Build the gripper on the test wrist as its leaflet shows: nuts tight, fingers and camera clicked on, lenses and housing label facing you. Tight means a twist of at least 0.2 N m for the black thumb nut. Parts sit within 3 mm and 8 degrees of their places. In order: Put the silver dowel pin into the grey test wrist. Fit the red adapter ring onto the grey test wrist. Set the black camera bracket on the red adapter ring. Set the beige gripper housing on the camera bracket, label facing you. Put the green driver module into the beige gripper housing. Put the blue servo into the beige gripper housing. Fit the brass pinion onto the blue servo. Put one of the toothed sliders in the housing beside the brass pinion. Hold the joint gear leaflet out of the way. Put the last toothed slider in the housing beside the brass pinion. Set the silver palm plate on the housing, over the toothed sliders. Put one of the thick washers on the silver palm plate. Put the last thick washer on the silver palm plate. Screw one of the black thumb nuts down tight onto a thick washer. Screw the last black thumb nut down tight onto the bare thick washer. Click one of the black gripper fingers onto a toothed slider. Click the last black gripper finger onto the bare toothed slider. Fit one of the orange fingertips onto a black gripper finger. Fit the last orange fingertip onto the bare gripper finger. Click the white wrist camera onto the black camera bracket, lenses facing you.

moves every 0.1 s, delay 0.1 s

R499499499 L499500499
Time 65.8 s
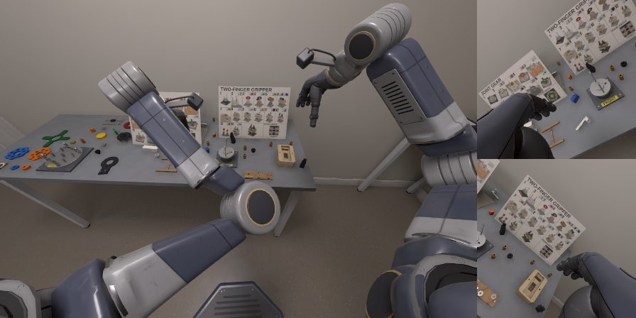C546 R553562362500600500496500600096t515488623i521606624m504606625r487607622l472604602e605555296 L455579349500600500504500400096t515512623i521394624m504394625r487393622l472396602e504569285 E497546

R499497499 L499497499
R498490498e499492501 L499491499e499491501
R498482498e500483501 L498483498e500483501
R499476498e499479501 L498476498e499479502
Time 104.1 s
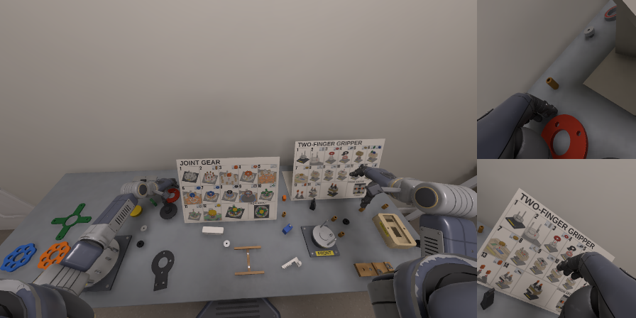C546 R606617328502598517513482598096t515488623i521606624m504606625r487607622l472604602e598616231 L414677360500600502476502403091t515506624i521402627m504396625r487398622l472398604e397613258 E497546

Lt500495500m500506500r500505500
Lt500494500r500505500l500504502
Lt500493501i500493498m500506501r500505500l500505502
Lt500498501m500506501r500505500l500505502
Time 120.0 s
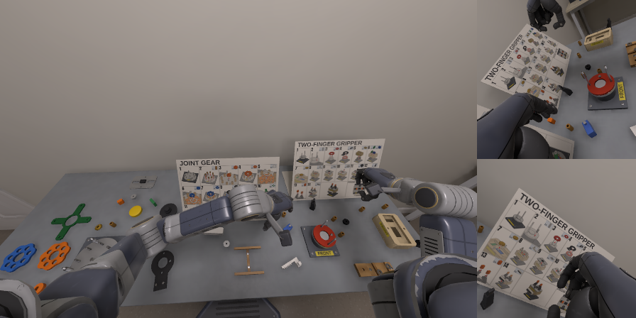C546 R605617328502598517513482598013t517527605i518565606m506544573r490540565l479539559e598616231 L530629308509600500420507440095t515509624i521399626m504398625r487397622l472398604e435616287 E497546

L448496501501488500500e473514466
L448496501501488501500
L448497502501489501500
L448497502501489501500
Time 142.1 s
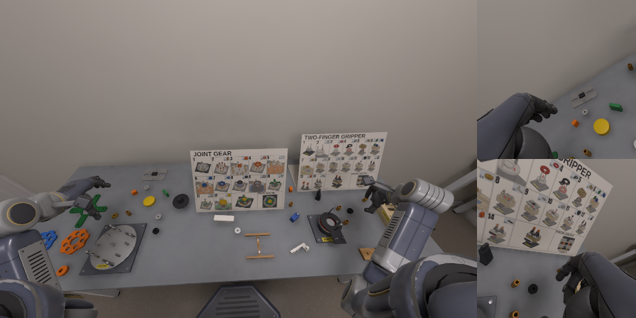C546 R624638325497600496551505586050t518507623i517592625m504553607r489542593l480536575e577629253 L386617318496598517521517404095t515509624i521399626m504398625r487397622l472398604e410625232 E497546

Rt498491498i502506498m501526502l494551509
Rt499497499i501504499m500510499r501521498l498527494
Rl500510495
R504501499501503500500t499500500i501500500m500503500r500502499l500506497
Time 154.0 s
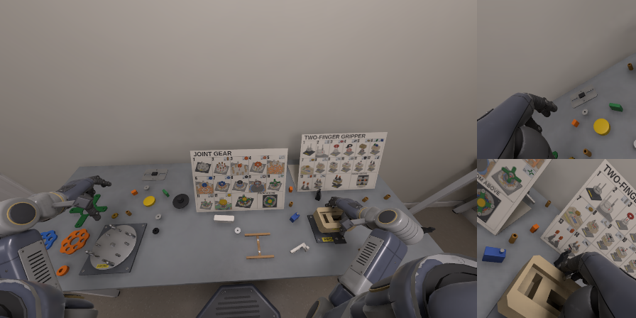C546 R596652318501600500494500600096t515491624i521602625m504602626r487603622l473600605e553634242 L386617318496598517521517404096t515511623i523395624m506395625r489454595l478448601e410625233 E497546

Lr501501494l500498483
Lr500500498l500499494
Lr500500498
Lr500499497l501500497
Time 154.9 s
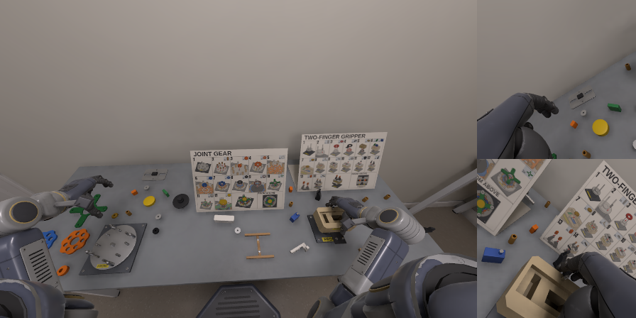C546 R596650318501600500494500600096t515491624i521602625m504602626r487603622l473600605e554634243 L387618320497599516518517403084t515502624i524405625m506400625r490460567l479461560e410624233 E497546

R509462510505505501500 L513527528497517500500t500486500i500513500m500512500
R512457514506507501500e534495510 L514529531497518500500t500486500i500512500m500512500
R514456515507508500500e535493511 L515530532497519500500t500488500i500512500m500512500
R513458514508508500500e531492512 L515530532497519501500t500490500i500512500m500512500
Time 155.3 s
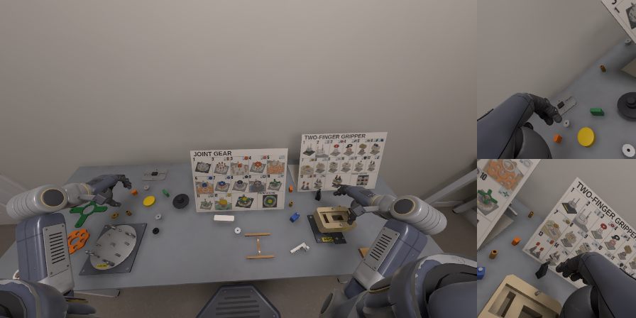C546 R599634323500600507501493600096t515491624i521602625m504602626r487603622l473600605e565633247 L392630332500599511494511401052t515486624i524421625m506415625r490460566l479461560e407623238 E497546

R510464513507507500500e525492512 L515530532497519501500t500491500i500505500m500512500
R508474509505505500500 L515530532497520501500t500498500i500505500m500511500
R505484505503503500500 L515531532498520501500t500497500m500505500
R502493501 L516531531498519502500i500502500m500501500
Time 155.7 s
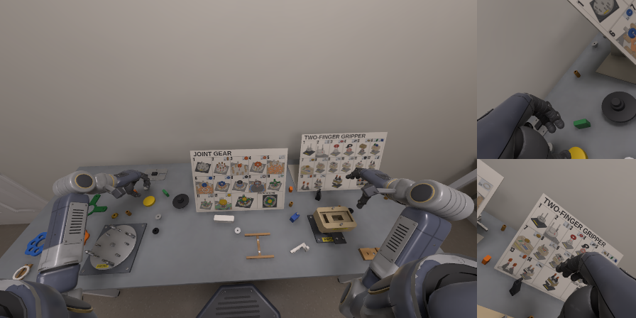C546 R604618329502599516512484598096t515491624i521602625m504602626r487603622l473600605e577629251 L399644346502600505464505407030t515475625i524431625m506430625r490460566l479461560e400617249 E497546

L515530529498518502500t501487497i499506498m500504498r500500498l500500498
L512528525498515501500t500498500i500501500m500502500r500500499l500500499
L509525518499511501500i500499500m500501500r500500501l500500501
L505520509500506501500r500500501l500500501
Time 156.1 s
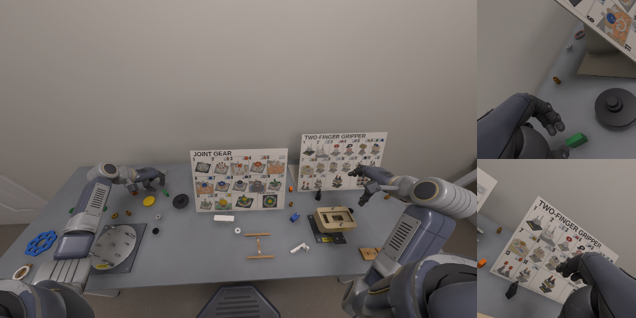C546 R604617329502599517513483598096t515491624i521602625m504602626r487603622l473600605e578629252 L405657359501600500441500420018t515468623i523436624m506434624r490460565l479461558e399612264 E497546

L502513502
hold
L500501499
hold
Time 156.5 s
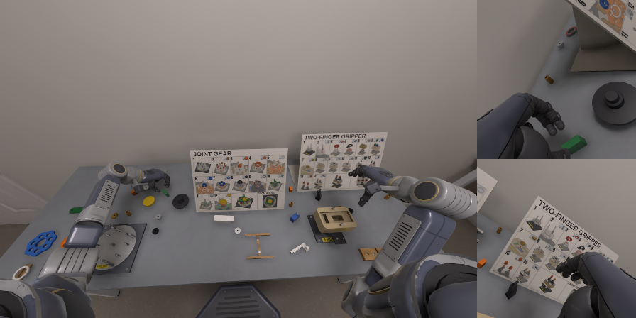C546 R604617329502599517513483598096t515491624i521602625m504602626r487603622l473600605e578629252 L406664361500600500436500423024t515473625i524433625m506433625r490460566l479461560e400611268 E497546

hold
hold
hold
L500499498
hold
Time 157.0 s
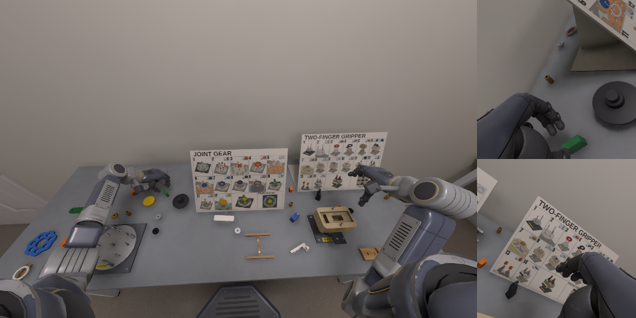C546 R604617329502599517513483598096t515491624i521602625m504602626r487603622l473600605e578629252 L406664362500600500436500423025t515473625i524433625m506433625r490460566l479461560e400611268 E497546

hold
L500499499
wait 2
L500504498
L500509497
L501512498e501500500
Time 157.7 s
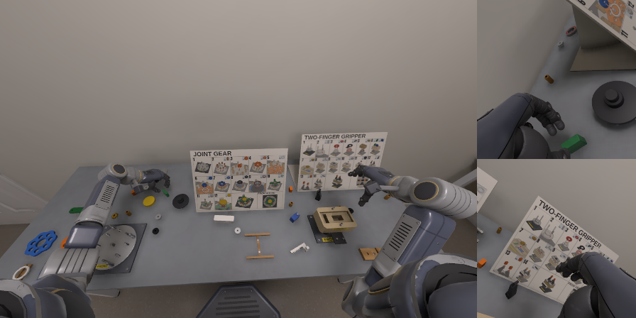C546 R604617329502599517513483598096t515491624i521602625m504602626r487603622l473600605e578629252 L406665361500600500436500423025t515473625i524433625m506433625r490460566l479461560e401611268 E497546

L501511499
L500509499
L500508499
L500504499
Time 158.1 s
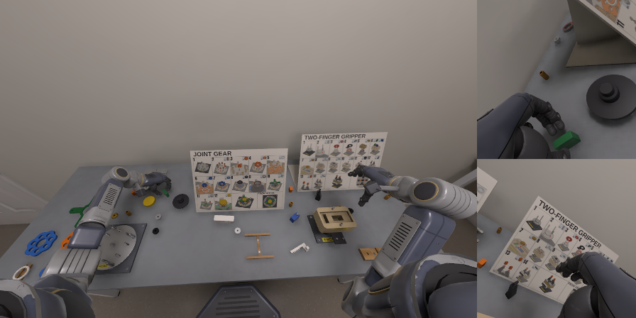C546 R604617329502599517513483598096t515491624i521602625m504602626r487603622l473600605e578629252 L406670361500600500436500423025t515473625i524433625m506433625r490460566l479461560e401612268 E497546

hold
hold
Lt500494500i500504500m500505500
hold
Lt500494500
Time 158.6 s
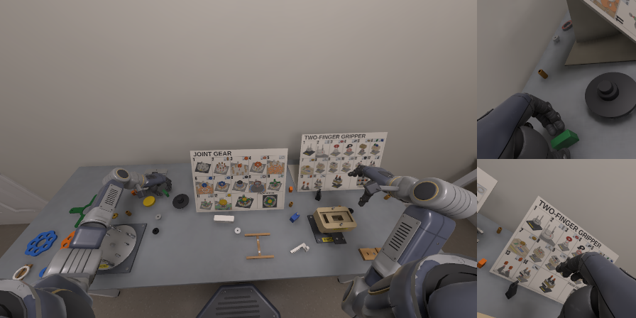C546 R604617329502599517513483598096t515491624i521602625m504602626r487603622l473600605e578629252 L406671361500600500436500423023t515472625i524434625m506434625r490460566l479461560e402612268 E497546

Lt500495500i500504500m500505500
Lt500495500i500504500m500505500
Lt500495500i500504500m500505500
Lt500500499i500504500m500500499
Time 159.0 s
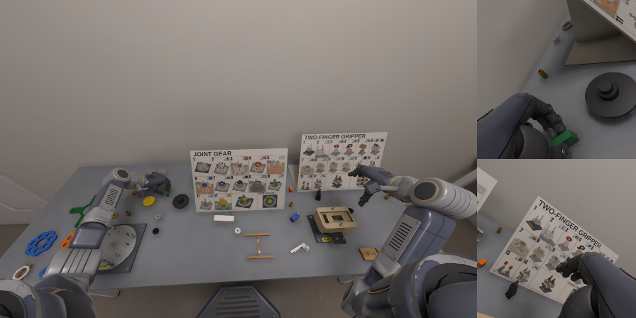C546 R604617329502599517513483598096t515491624i521602625m504602626r487603622l473600605e578629252 L406671361500600500436500423010t515465625i524439625m506440625r490460566l479461560e402612268 E497546

Lt500496499i500501500m500502499
Lt501491497i499502499m500503498r500500498l500500499
Lt501487496i499503498m500505498r500500497l501500497
Lt501489496r500500497
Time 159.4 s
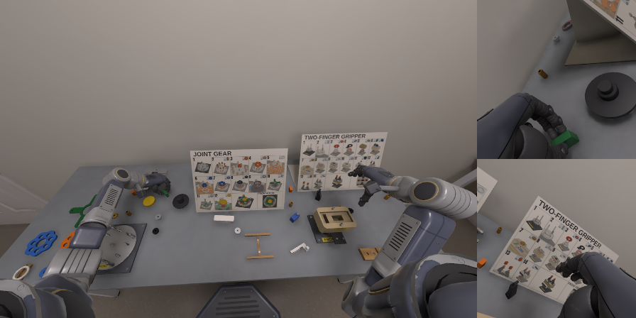C546 R604617329502599517513483598096t515491624i521602625m504602626r487603622l473600605e578629252 L406671361500600500436500423009t515464625i524440625m506441625r490460566l479461559e402612268 E497546

Lt501490497m499506498r500500497l501499497
Li499505499r500500497l501500498
Lr500500497l500500498
Lr500500497l500500498
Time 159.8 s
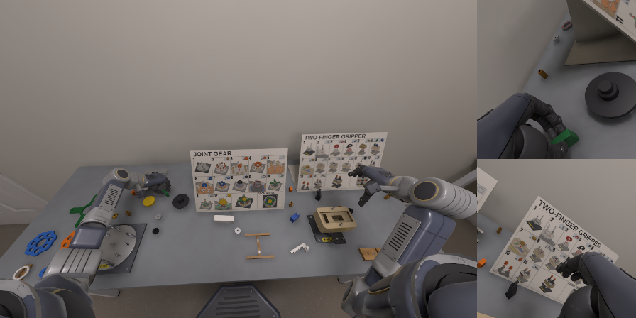C546 R604617329502599517513483598096t515491624i521602625m504602626r487603622l473600605e578629252 L406671361500600500436500423008t515463624i523440625m506441625r490460562l479460556e402612268 E497546

L501496499
L501490499m500505498r500499497l500499498
L502480498
L505469496
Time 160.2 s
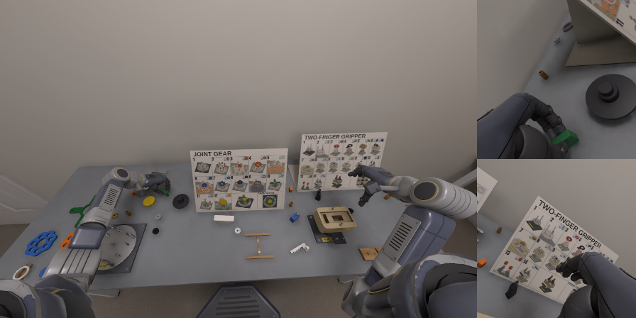C546 R604617329502599517513483598096t515491624i521602625m504602626r487603622l473600605e578629252 L406669361500600500436500423008t515464624i523440625m506441625r490460559l479460553e401612267 E497546

L513464491500502500500r500499498l500499498
L526466485499504500500e496501489
L537475479499505501500e500506487
L544486475499506501500r499498499e506511485
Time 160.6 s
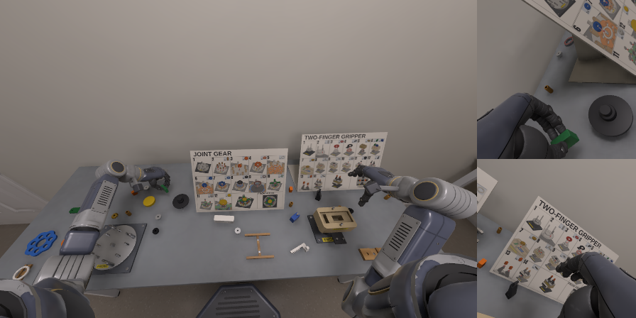C546 R605617329502599517513483598096t515491624i521602625m504602626r487603622l473600605e578629252 L412655357499600500434500425008t515464624i523440625m506441625r490459556l478459551e399612264 E497546

L547493473499506501500e509513486
L547495474499506501500
L546495474499506501500
L546496473499506501500
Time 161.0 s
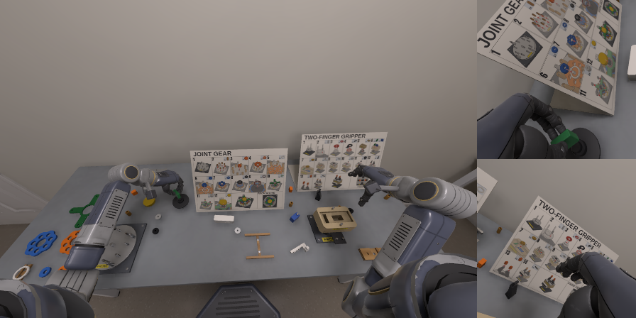C546 R604617329502599517513483598096t515491624i521602625m504602626r487603622l473600605e578629252 L432651346497600499428498431008t515464624i523440625m506441625r490457556l478458551e403618257 E497546

L547496473499506501500
L547495473499507501500e511507496
L546495474500507502500e509506498
L546496474500506502500e511506501
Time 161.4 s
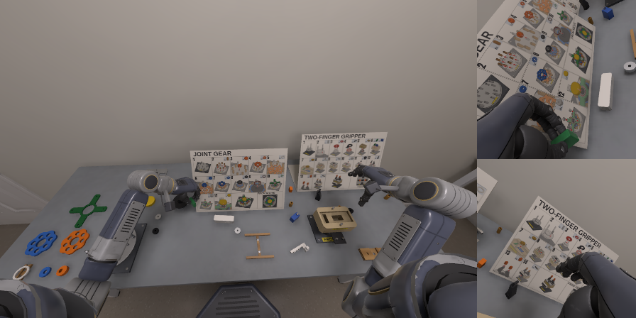C546 R604617329502599517513483598096t515491624i521602625m504602626r487603622l473600605e578629252 L453649335495600499422495438008t515464624i523440625m506441625r490457556l478458551e409623253 E497546

L547496473499506501500e512506503
L546495473499506501500e511504506
L546495474499506501500t500490497
L547496476499507501500
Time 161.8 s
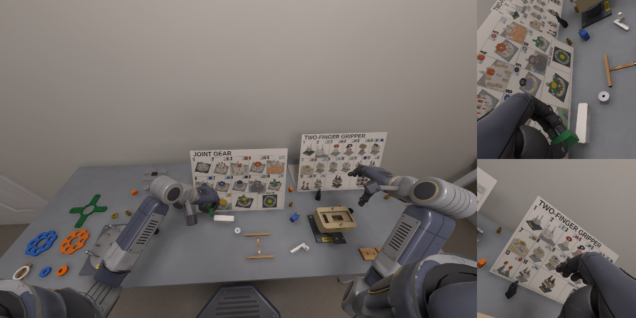C546 R604617329502599517513483598096t515491624i521602625m504602626r487603622l473600605e578629252 L473647323492600499416493446008t515464624i523440625m506441625r490457556l478458551e414625254 E497546

L549496479499507501500
L550495483500507501500
L550495486500507501500
L551495490500507501500
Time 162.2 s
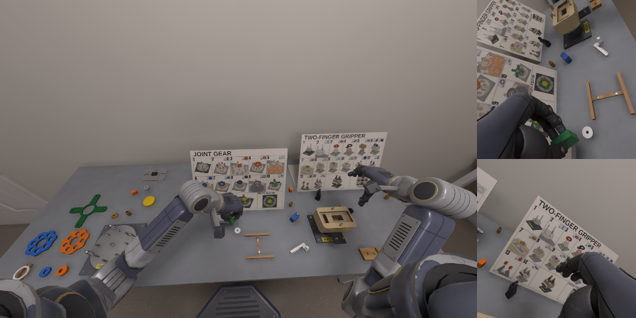C546 R604617329502599517513483598096t515491624i521602625m504602626r487603622l473600605e577629252 L495645314490599499411490455008t515464624i523440625m506441625r490457556l478458551e419624265 E497546

L552495494500507501500e526484545
L553495498500507501500e531481544
L553495501500507501500e537479538
L552494502500507501500e540478533
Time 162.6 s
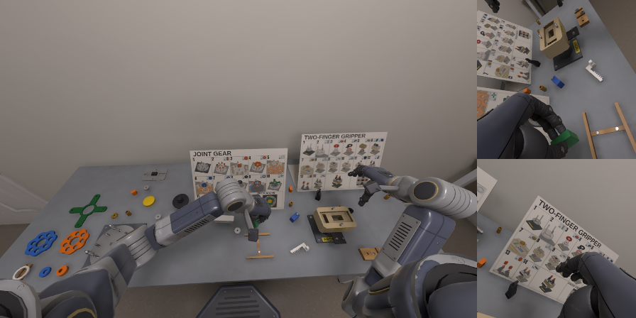C546 R604617329502599517513483598096t515491624i521602625m504602626r487603622l473600605e578629252 L518643311486599499407487465008t515464624i523440625m506441625r490457556l478458551e431618284 E497546

L552494503501507501500
L552494504501507500500
L552494504501508500500
L552495505500508501500
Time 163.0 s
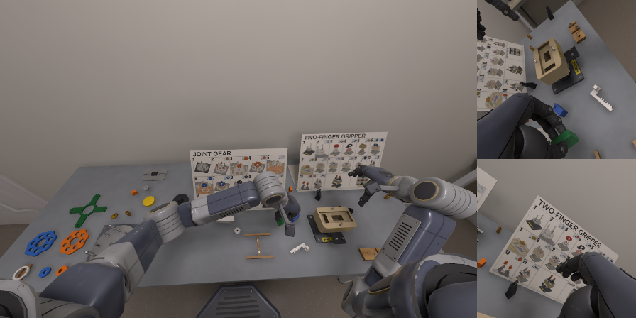C546 R604617329502599517513483598096t515491624i521602625m504602626r487603622l473600605e577629252 L542641313484599501404485475008t515464624i523440625m506441625r490457556l478458551e451607296 E497546

L552495505500507501500
L551494505501507501500
L549495505501507501500
L546495505501506500500
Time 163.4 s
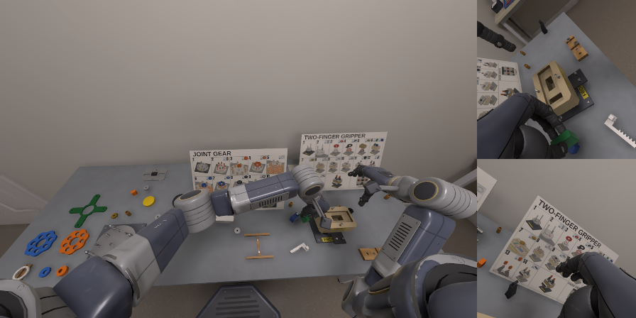C546 R604617329502599517513483598096t515491624i521602625m504602626r487603622l473600605e577629252 L565639315481598503403481486008t515464624i523440625m506441625r490457556l478458551e474596298 E497546

L541496505501506500500
L532501505501505500500
L522507503501503500500
L510510502501502499500
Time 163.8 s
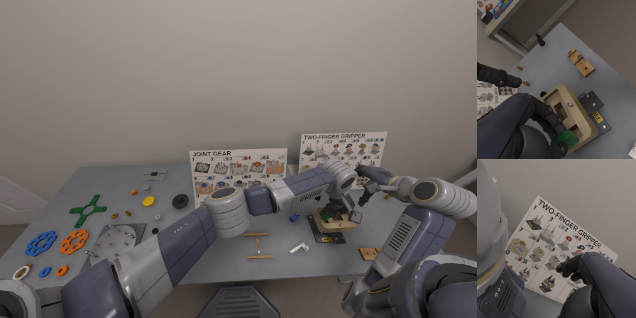C546 R604617329502599517513483598096t515491624i521602625m504602626r487603622l473600605e577629252 L584638316479598505402480495008t515464624i523440625m506441625r490457556l478458551e495583290 E497546

L502509502
L498506502
Lt500491497
hold
